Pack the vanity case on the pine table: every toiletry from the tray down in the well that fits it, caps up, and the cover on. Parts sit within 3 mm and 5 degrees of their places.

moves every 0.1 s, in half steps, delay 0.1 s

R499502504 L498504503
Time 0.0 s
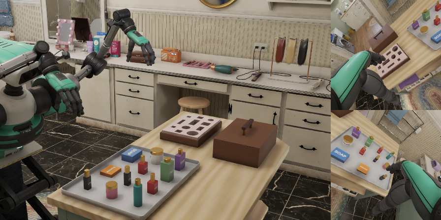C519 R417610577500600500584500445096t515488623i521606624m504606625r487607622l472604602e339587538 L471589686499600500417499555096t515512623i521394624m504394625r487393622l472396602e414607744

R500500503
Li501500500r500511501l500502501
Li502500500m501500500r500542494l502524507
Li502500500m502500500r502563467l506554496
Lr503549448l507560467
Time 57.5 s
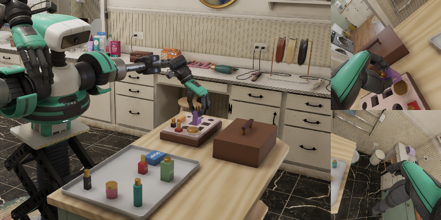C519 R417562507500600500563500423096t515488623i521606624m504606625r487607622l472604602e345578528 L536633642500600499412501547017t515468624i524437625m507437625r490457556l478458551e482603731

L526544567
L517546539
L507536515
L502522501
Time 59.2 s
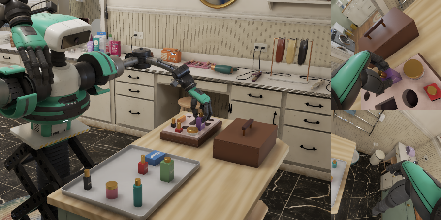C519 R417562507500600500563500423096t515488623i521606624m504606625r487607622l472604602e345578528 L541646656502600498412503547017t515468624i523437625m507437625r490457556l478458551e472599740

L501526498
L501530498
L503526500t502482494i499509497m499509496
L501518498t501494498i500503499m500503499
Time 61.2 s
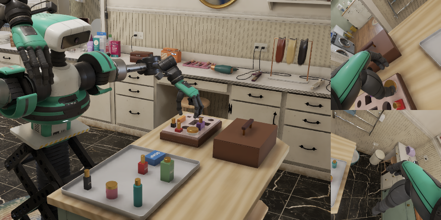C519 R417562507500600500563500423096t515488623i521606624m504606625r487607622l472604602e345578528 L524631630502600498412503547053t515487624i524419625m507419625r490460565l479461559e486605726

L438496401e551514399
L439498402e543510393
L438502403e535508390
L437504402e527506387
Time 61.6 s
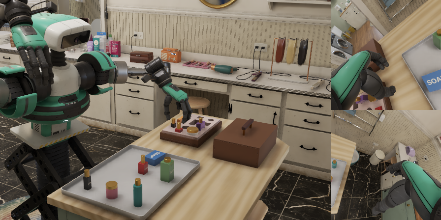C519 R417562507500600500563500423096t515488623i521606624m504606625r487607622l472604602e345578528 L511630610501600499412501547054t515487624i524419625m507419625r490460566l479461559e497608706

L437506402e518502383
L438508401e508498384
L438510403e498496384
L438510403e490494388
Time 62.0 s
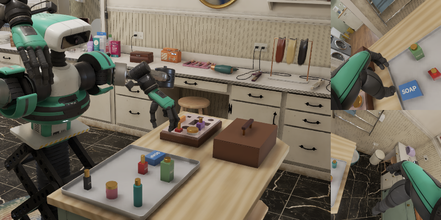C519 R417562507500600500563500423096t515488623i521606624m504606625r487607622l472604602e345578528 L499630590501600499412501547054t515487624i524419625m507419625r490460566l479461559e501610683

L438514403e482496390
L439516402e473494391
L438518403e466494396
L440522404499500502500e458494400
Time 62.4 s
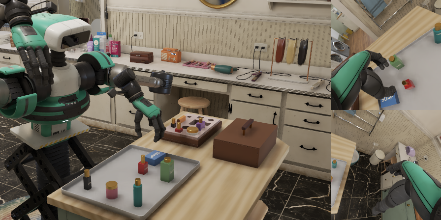C519 R417562507500600500563500422096t515488623i521606624m504606625r487607622l472604602e345578528 L486633570501600499412501547054t515487624i524419625m507419625r490460566l479461559e497609660

L440522404e454480409
L440526404e449470413
L441528406500500500500e442478416
L440536407e434490420
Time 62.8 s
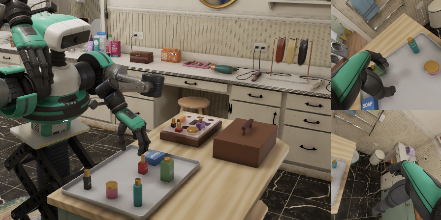C519 R417562507500600500563500422096t515488623i521606624m504606625r487607622l472604602e345578528 L473637551500600500411500546054t515487624i524419625m507419625r490460566l479461559e488606641

L444542410e429480426
L450548419e432468440
L461552434e440482453
L477546460
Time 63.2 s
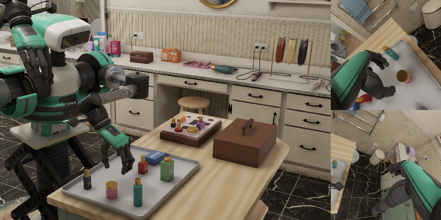C519 R417562506500600500563500423096t515488623i521606624m504606625r487607622l472604602e345578528 L462645533500600501411500546054t515487624i524419625m507419625r490460566l479461559e474603625

L492538480
L502524494
hold
hold
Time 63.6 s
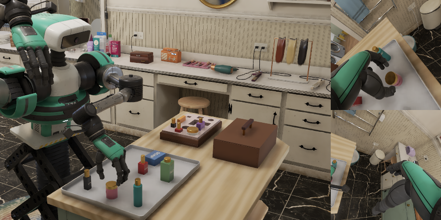C519 R417562507500600500563500423096t515488623i521606624m504606625r487607622l472604602e345578528 L460651529500600500411500546054t515487624i524419625m507419625r490460566l479461559e468604621

hold
L501514498
L501526498t500497500i500503500m500503500
L501530498t500491500i500508500m500508500
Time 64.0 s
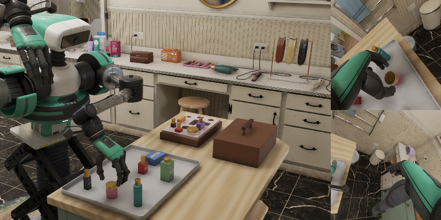C519 R417562507500600500563500423096t515488623i521606624m504606625r487607622l472604602e345578528 L459653529500600500411500546053t515487624i524419625m507419625r490460566l479461559e468605621

L503526500t500488500i500512500m500512500
L501516498t500492499i500504500m500504499r500500499
Lt500501500i500501500m500501500r500500501
L501504498t500502500i500501500m500501500
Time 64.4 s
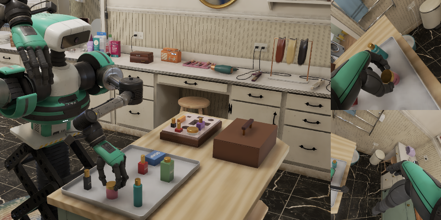C519 R417562507500600500563500423096t515488623i521606624m504606625r487607622l472604602e345578528 L459656529500600500411500546035t515477624i524428625m507427625r490460566l479461559e468607621

Lt501488498i499508499m499508498r500500499l500500499
Lt502474493i498514497m499514496r500500497l500500497
Lt503467489i498516495m499516494
Lt502470490i498514496r500500497l501500497
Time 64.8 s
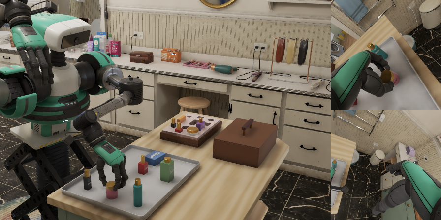C519 R417562507500600500563500423096t515488623i521606624m504606625r487607622l472604602e345578528 L459656529500600500411500546030t516476624i523432625m506430625r490460564l479460557e468607621

L503500500i499515496m500516494r500500497
L503490500500498500500t502474491i499513496m500515495r500500497l501499498
L505478503t501477493i499511497m500513496r500500497l500500498
L514460522500494500500t501481495i498509498m500510497l500500498
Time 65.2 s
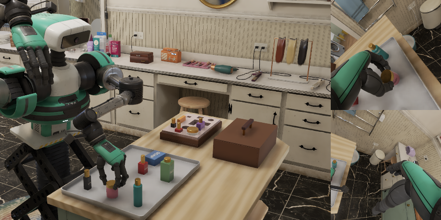C519 R417562507500600500563500423096t515488623i521606624m504606625r487607622l472604602e345578528 L460655529500600500411500546030t515475624i524432625m506430625r490460561l479460554e468607621

L527448545500490500500t500485496i499507498m500509497r500499497l500500498
L538446568500484500500t500488497i499506499m500508498l500499498e555466543
L545450582500480500500t500489498i499505499m500507498r500499498e559466551
L549456590502478501500t500489498r500499499l500499499e559474558
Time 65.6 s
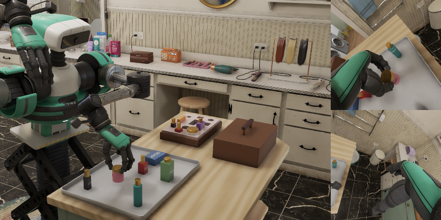C519 R417562507500600500563500423096t515488623i521606624m504606625r487607622l472604602e345578528 L465644540500600499408501538031t515476624i524432625m506430625r490459558l479459552e475602626

L551460591502478501500t500487498i499506499m500508498l500499499e556468566
L552466593502478501500t501487497r500499499e550444572
L553470595503478500500i499505499r500499499e544434577
L553472598504478501500t501488497m500507498r499499499e536430581
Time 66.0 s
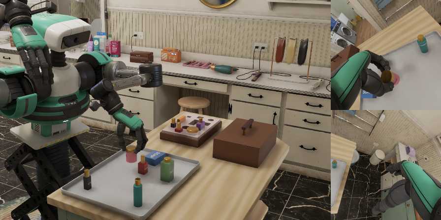C519 R417562507500600500563500423096t515488623i521606624m504606625r487607622l472604602e345578528 L475636558500600498403501524031t515477624i524432625m506430625r490458556l478458551e487595639

L553474598503478502500t500490498i499504499m500506498r499499499e528430585
Re504494501 L553478598502476501500e520432590
L553480598502476501500r500499500e514444588
L555482599502476501500e515464594
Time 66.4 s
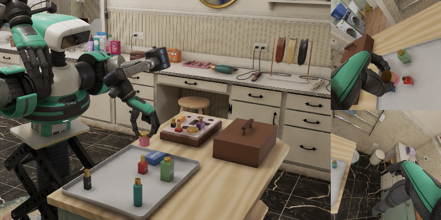C519 R417562507500600500563500423096t515488623i521606624m504606625r487607622l472604602e345578528 L486630581500600498400500506031t515477624i523432625m506430625r490457556l478458551e494580662

L555484599502476501500e508468591
L555486599503476500500e505476594
L555490599504476501500e505492594
L555492599503476502500e501500593
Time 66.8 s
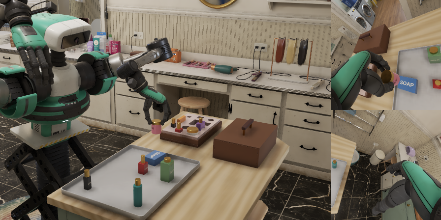C519 R417562507500600500563500423096t515488623i521606624m504606625r487607622l472604602e345578528 L495627599501600498400500492031t515477624i523432625m506430625r490457556l478458551e496576676

L555494599502476501500e492496595
L554496601503476500500e488500594
L554498601503476500500e486512590
L555504599503476500500e485526587
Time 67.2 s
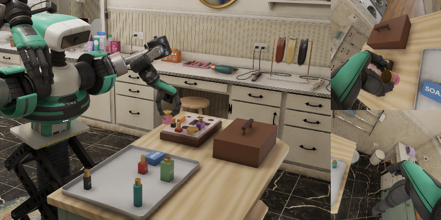C519 R417562507500600500563500423096t515488623i521606624m504606625r487607622l472604602e345578528 L505625620500600499403500475031t515477624i523432625m506430625r490457556l478458551e495577695

L555510599502476501500e482534585
L553516598500476500500
L553522598501476498500
L551534594503478500500
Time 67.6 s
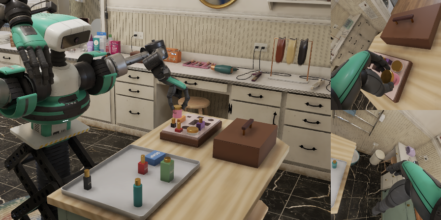C519 R417562507500600500563500423096t515488623i521606624m504606625r487607622l472604602e345578528 L516627640500600498409499459031t515477624i523432625m506430625r490457556l478458551e491584713

L549546588503480500500
L540564569502484501500
L527570548500488500500
L514560525
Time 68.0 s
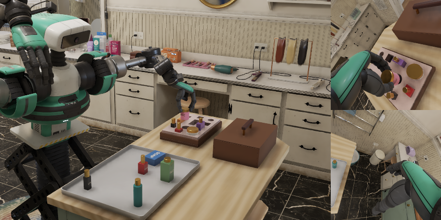C519 R417562507500600500563500423096t515488623i521606624m504606625r487607622l472604602e345578528 L524637657499600499415499448031t515477624i523432625m506430625r490457556l478458551e486595726

L506542509501498498500
L503522500
hold
hold
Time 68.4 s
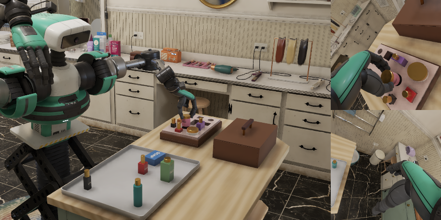C519 R417562507500600500563500423096t515488623i521606624m504606625r487607622l472604602e345578528 L526644659500600499415500447031t515477624i523432625m506430625r490457556l478458551e484598728

L501502498
hold
L501506498
L504510498
L504516498
L501516498
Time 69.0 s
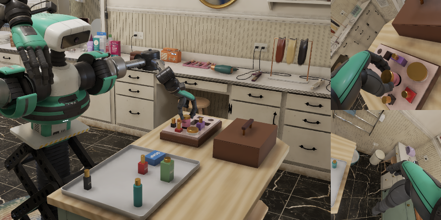C519 R417562507500600500563500423096t515488623i521606624m504606625r487607622l472604602e345578528 L526644659500600499415500447031t515477624i523432625m506430625r490457556l478458551e484598728

L501518498
L501516498
hold
hold
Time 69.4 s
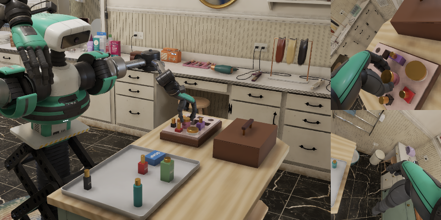C519 R417562507500600500563500423096t515488623i521606624m504606625r487607622l472604602e345578528 L526647659500600499415500447031t515477624i523432625m506430625r490457556l478458551e484599728

L501504498
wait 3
L501514498
L501524498
L501530498
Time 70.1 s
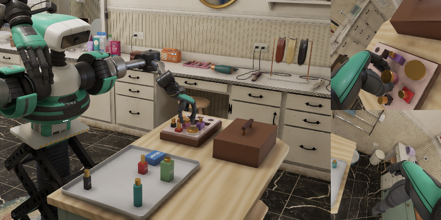C519 R417562507500600500563500423096t515488623i521606624m504606625r487607622l472604602e345578528 L526650659500600500416500447031t515477624i523432625m506430625r490457556l478458551e484599728

L503526500t500492498i500503499m500505498
L503520500t500497500i500501500m500502500
L501512498t500501500i500499500m500499500
Lt500501500i500498500m500499500
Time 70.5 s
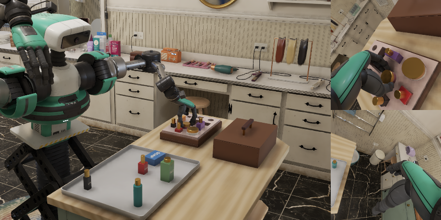C519 R417562507500600500563500423096t515488623i521606624m504606625r487607622l472604602e345578528 L526653659500600500416500446033t515478624i524432625m506430626r490457556l478458551e485600728

L501504498t500502500i500498500m500498500
Lt500502500i500498500m500498500
L503502500t500505500i500493500m500495500r500501501l500501501
L501490498t500504500m500495500r500500503
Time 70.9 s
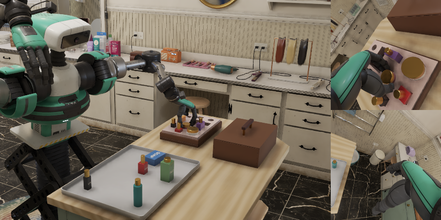C519 R417562507500600500563500423096t515488623i521606624m504606625r487607622l472604602e345578528 L526653659500600500415500447038t515480624i524429625m506427626r490457556l478458551e485600728

L501476496r500501504l501502505
L499452484500504500500r500503505l501501504
L495434469500510500500t500502500i500498500m500498500r500503504l501502504
L488430440500518500500t500503500i500497500m500497500r500502504l501501503
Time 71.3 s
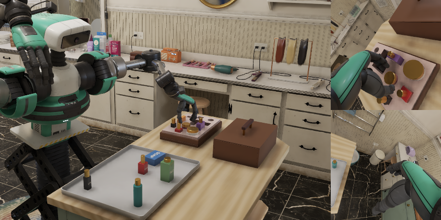C519 R417562507500600500563500423096t515488623i521606624m504606625r487607622l472604602e345578528 L525646657500600499415500448046t515484624i524423625m506422626r490460561l479460555e485599728

L484440418502524501500r500500502e529450445
L481454401502528501500r500500502l500500502e532446432
L480464396500530500500e528448429
L476476391499532502500r500499502l500500501e524454427
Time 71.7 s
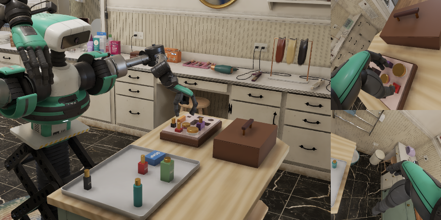C519 R417562507500600500563500423096t515488623i521606624m504606625r487607622l472604602e345578528 L522634640500600500407500464052t515486624i524420625m506420626r490461565l479461558e490590718

L476480391499534502500l500499501e520460426
L476488391500534500500e517466424
L477494389498534499500e512470423
L478498387497532500500
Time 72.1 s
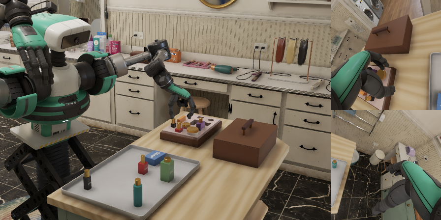C519 R417562507500600500563500423096t515488623i521606624m504606625r487607622l472604602e345578528 L517630618500600500401500486052t515486624i524420625m506420626r490460566l478461559e495582702

L477502386497534500500
L476506388498534499500
L477510389498534499500e498490418
L477514389497534500500e493490422
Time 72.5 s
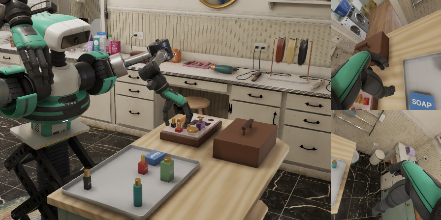C519 R417562507500600500563500422096t515488623i521606624m504606625r487607622l472604602e345578528 L512629595500600500400500510052t515486624i524420625m506420626r490460566l478461560e497579685

L477518389497534500500
L479526390500532500500
L479530393498532499500
L481540404497528500500
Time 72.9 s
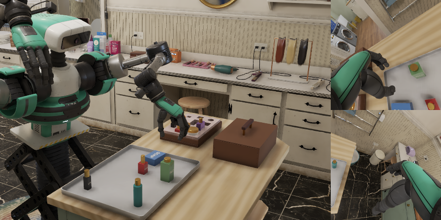C519 R417562507500600500563500423096t515488623i521606624m504606625r487607622l472604602e345578528 L507633573500600500405500533052t515486624i524420625m506420626r490460566l478461560e495579668

L484546421497524500500e487518445
L493544451498516499500
L499536477
L503524495
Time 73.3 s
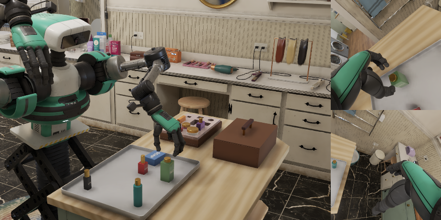C519 R417562506500600500563500423096t515488623i521606624m504606625r487607622l472604602e345578528 L504640559500600500411500546052t515486624i524420625m506420626r490460566l478461560e493583655

hold
hold
hold
L501516498
